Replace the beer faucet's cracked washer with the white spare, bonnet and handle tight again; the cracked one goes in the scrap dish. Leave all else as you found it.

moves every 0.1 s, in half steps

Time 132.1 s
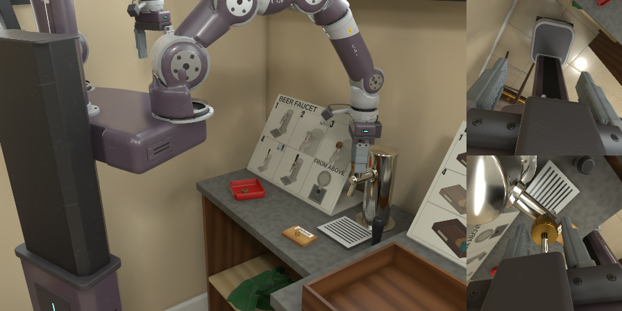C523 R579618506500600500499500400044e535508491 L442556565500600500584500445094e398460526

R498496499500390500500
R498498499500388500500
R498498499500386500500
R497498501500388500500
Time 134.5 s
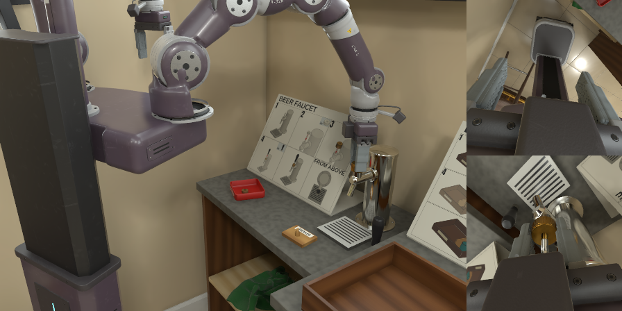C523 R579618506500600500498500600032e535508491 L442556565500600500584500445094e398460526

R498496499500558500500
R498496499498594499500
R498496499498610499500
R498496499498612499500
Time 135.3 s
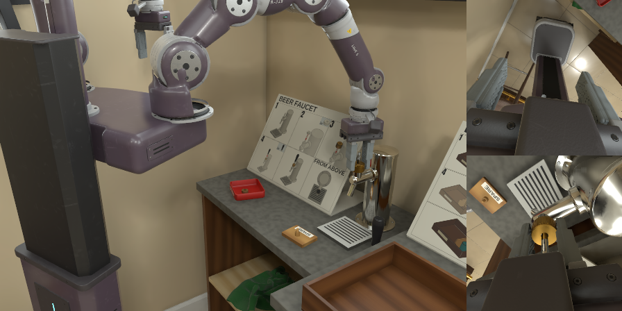C523 R579618506500600500599500511032e535508491 L442556565500600500584500445094e398460526

R498496499500612500500
R498496499500612500500
R498496499500614500500
R498496499500612500500
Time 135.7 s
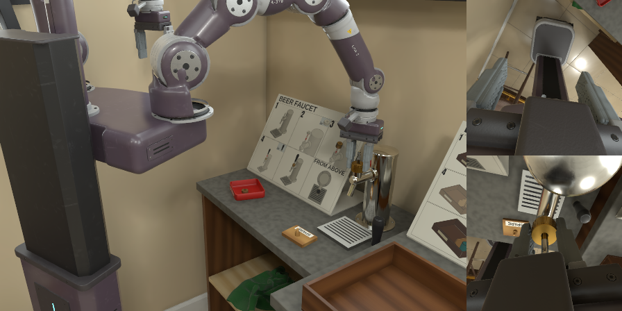C523 R579618506500600500577500436032e535508491 L442556565500600500584500445094e398460526

R498496499498614499500
R498496499498614499500
R498496499498612499500
R498496499499612497500
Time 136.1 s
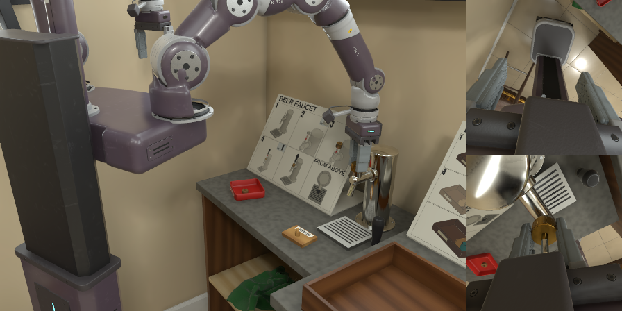C523 R579618506499600500506500400032e535508491 L442556565500600500584500445094e398460526

R498496499499614497500
R498496499498614499500
R498496499498612499500
R498496499498612499500
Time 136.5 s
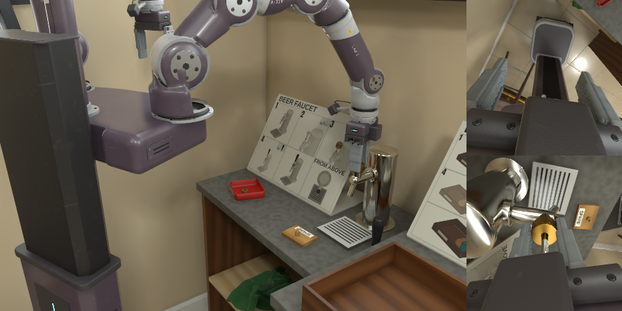C523 R579618506500600500431500427032e535508491 L442556565500600500584500445094e398460526

R498496499498612499500
R498496499500614500500
R498496499500612500500
R498496499498610499500
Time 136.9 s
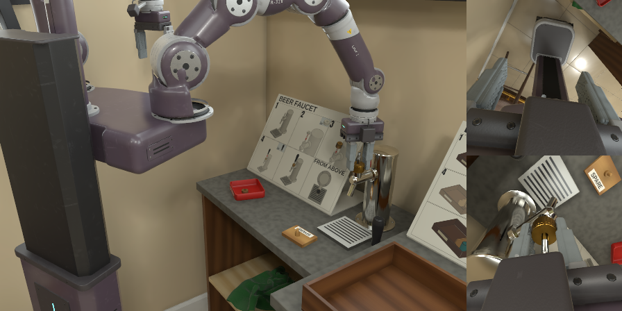C523 R579618506500600500400500500032e535508491 L442556565500600500584500445094e399460526

R498496499498612499500
R498496499498612499500
R498496499500612500500
R498496499501596498500
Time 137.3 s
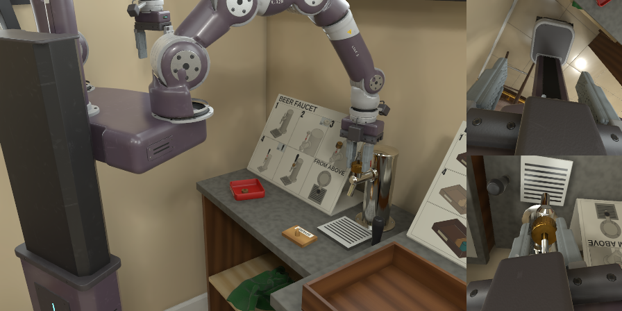C523 R579618506499600500430499572032e535509491 L442556565500600500584500445094e398460526

R498496499499554497500
R498496499498518499500
hold
hold
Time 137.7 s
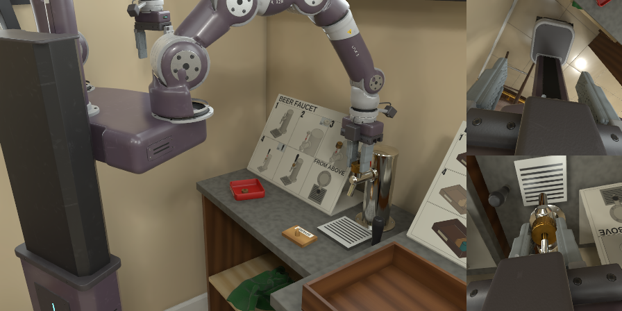C523 R579618506500600500442500582032e535508491 L442556565500600500584500445094e398460526

R498496499500498500512
hold
hold
hold
R496498499500484500500
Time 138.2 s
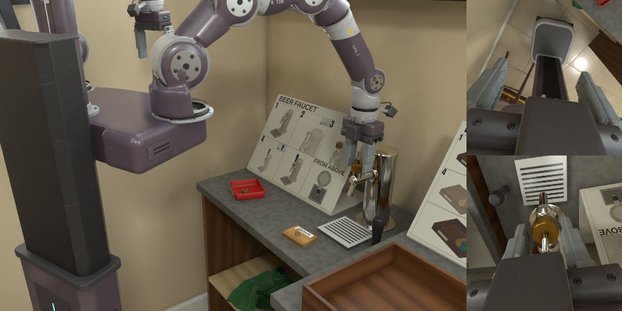C523 R579618506499600500442500581044e535508491 L442556565500600500584500445094e399460526

R496498499500444500500
R497498501500406500500
R497498501500392500500
R498498499500388500500
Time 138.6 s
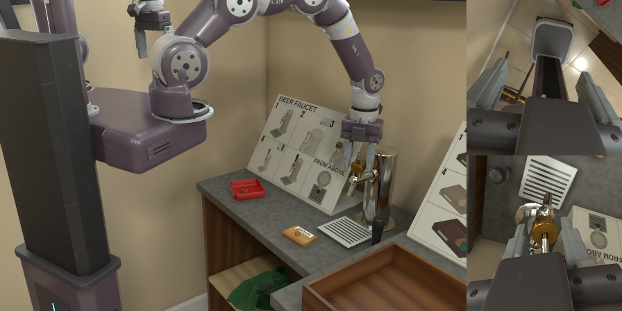C523 R579618506500600500407500538044e535509492 L442556565500600500584500445094e399460526

R497498498502388501500
R497496498502390501500
R497496501500390500500
R497498501500388500500
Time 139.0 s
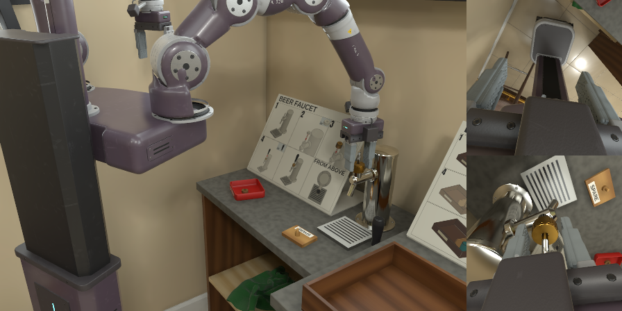C523 R579618506500600500409500459044e535508492 L442556565500600500584500445094e398460526

R497498501502390501500
R498498499502388501500
R498498499500390500500
R497498498500390500500
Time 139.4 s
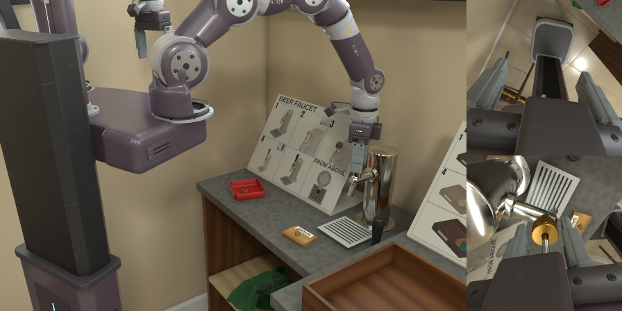C523 R580618506500600500466500406044e535508491 L442556565500600500584500445094e399460526

R496496499500390500500
R496496499500388500500
R497498501500390500500
R498498499500390500500
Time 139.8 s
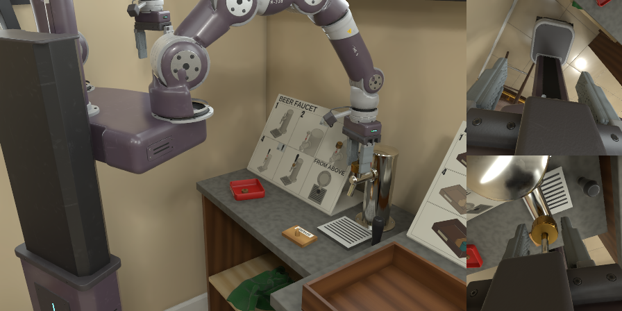C523 R579618506500600500543500410044e535508492 L442556565500600500584500445094e398460526

R498498499500388500500
R497496498500388500500
R496496499499390502500
R497498501499388502500
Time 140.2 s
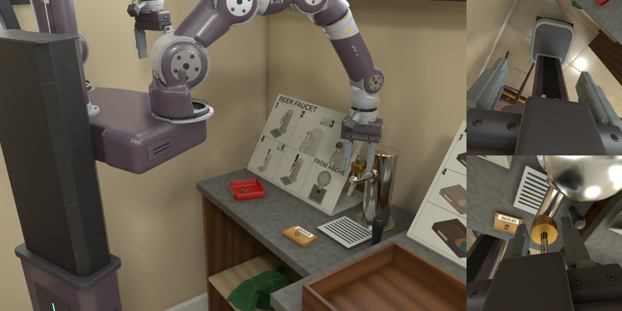C523 R579618506500600500595500469044e535508491 L442556565500600500584500445094e399460526

R497498501500388500500
R498498499502390501500
R497498498502390501500
R498498499500390500500
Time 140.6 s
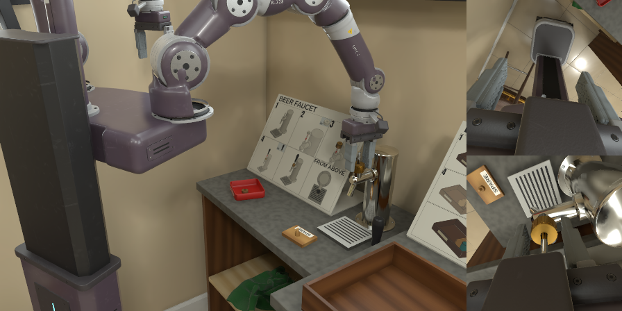C523 R579618506499600500588500547044e535508491 L442556565500600500584500445094e399460526

R497498501500390500500
R497496501500406500500
R496496499501446498500
hold
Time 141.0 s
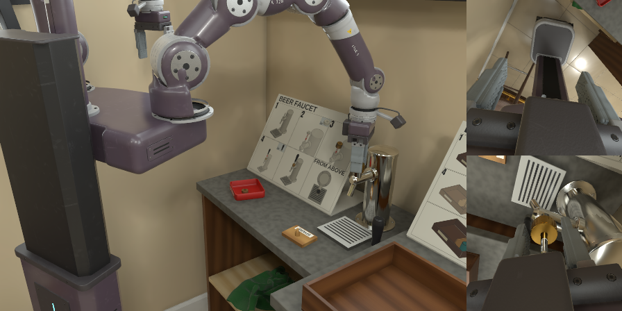C523 R579618506500600500544500590044e535508492 L442556565500600500584500445094e398460526

R498498499500498500500
R498498499
hold
R497498501500502500460
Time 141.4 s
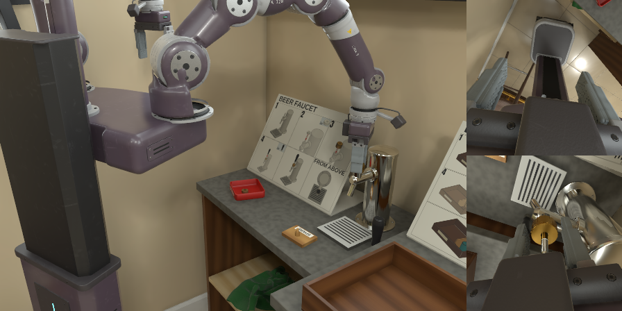C523 R579618506500600500543500590044e535508492 L442556565500600500584500445094e399460526

R497498501500500500460
R497496498500500500460
R498496499501500498490
R497496501501518498490
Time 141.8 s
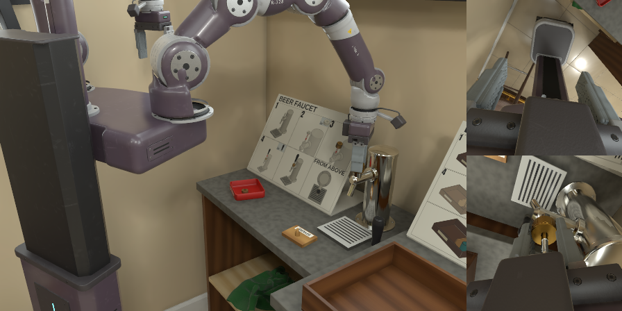C523 R579618506500600500543500590031e535508492 L442556565500600500584500445094e399460526

R497496501501558498490
R497498501500592500500
R497498501500608500500
R497498501500610500500
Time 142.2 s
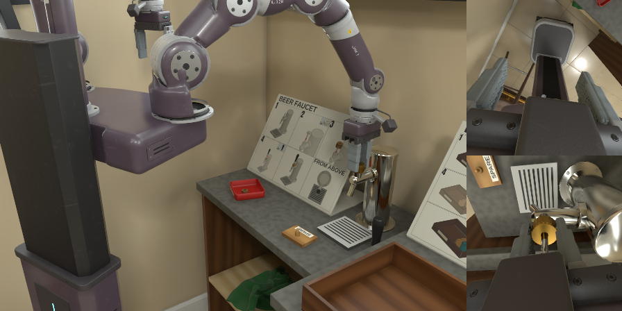C523 R579618506500600500585500553031e535508492 L442556565500600500584500445094e399460526

R498498499500610500500
R498498499498610499500
R498498499498612499500
R497498501499610497500
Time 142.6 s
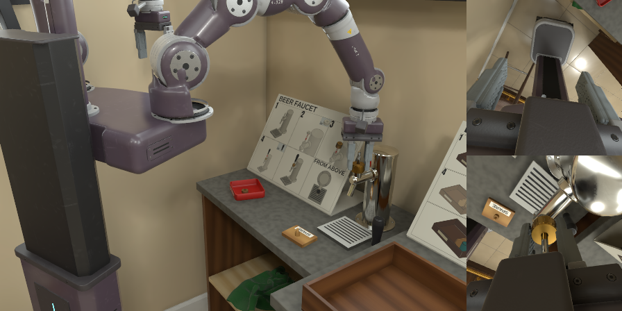C523 R579618506499600500597500476031e535509492 L441556565500600500584500445094e399460526

R497498501501610498500
R498498499501610498500
R498496499501612498500
R498496499498610499500
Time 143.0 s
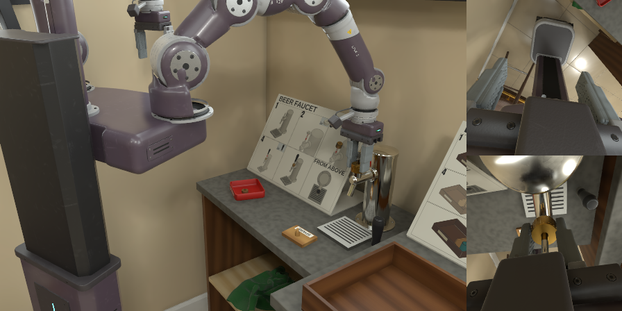C523 R579618506500600500551500414031e535508491 L442556565500600500584500445094e399460526

R498496499498612499500
R498498499499608497500
R498498499499600497500
R498498499498592499500
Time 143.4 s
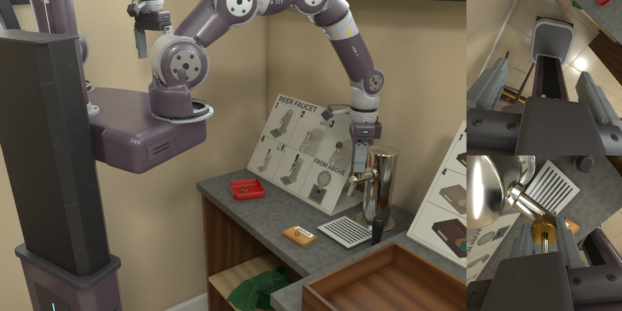C523 R579618506500600500476500403031e535508491 L441556565500600500584500445094e398460526

R498496499500584500500
R498496499500580500500
R496498499500576500500
R496498499498566499500
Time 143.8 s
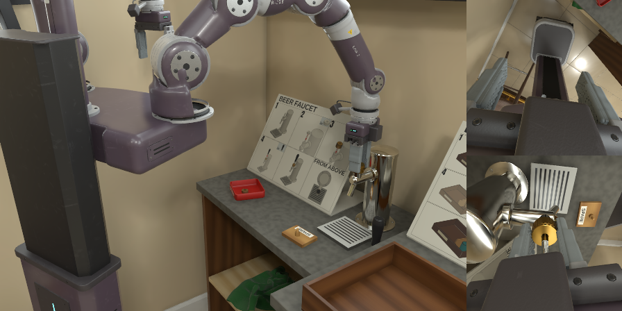C523 R579618505500600501428500430033e535509491 L442556565500600500584500445094e399460526

R497498501498546499500
R497498501500530500500
R497498501500522500500
R498498499500520500500
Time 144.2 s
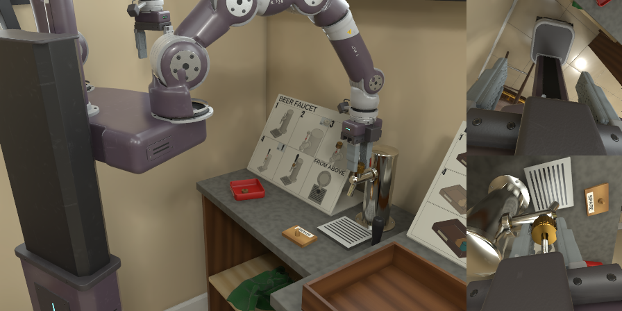C523 R579618506500600500413500451031e535509491 L441556565500600500584500445094e399460526

R498498499500518500500
R498498499500524500500
R497498501500534500500
R497498501500540500500
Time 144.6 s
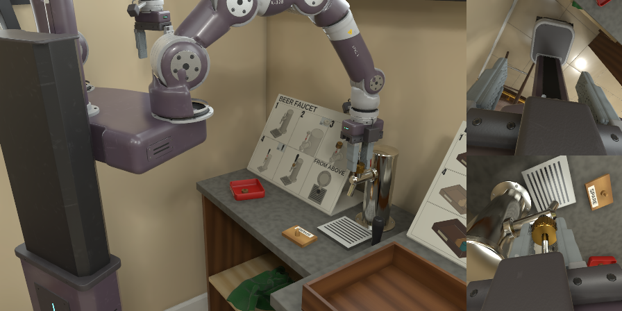C523 R579618505500600500406500465032e535509491 L442556565500600500584500445094e399460526

R497498501500538500500
R498498499498528499500
hold
hold
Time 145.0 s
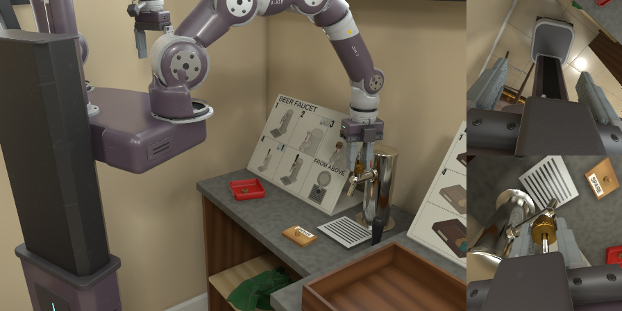C523 R579618506500600500401500483032e535509492 L441556565500600500584500445094e399460526

hold
R497498501501502498518
hold
hold
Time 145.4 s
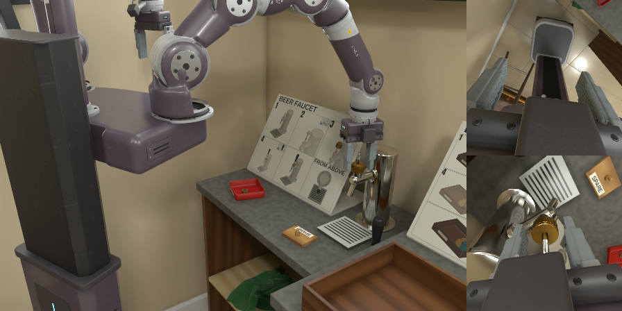C523 R579618506500600500401500484050e535509492 L442556565500600500584500445094e399460526

R497496498
hold
hold
hold
R497484501500500500506
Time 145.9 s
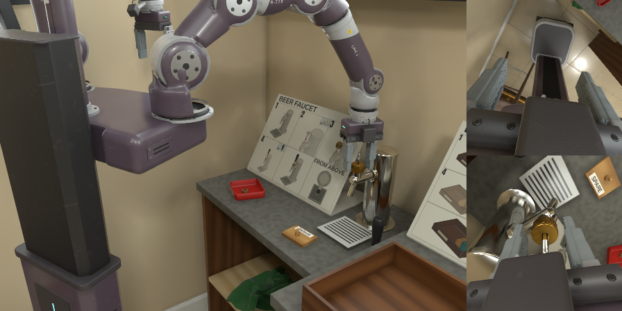C523 R579618506500600500401500484051e535508491 L442556565500600500584500445094e398460526

R497466501500498500500
R498444499500492500500
R497430498499482502500
R500432493499464502500
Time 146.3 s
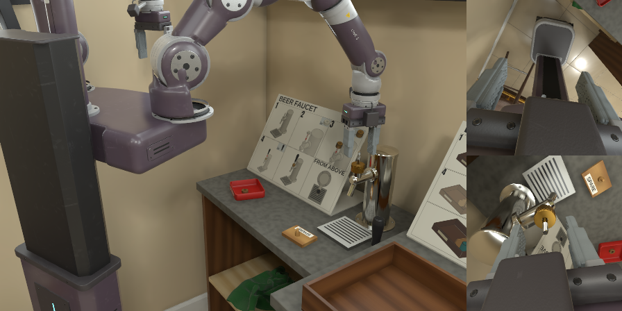C523 R579606506500600500403500475056e532501490 L442556565500600500584500445094e398460526

R504444483500448500500
R511464469502438501500
R515480459501432503500
R515490455499430502500
